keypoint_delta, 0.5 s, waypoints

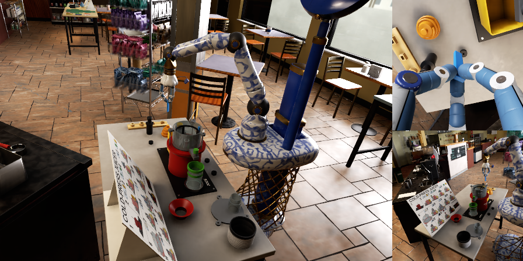R -97 597 1358, 0 100 1, -47 1 -88, 4, tips 0 -10 146, 8 5 147, -9 5 146. Base. Camera 878, 4 50 87, 100 -9 0

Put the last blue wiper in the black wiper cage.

R533447348487500496514500499t500508496i485495491m514494492 B500500500
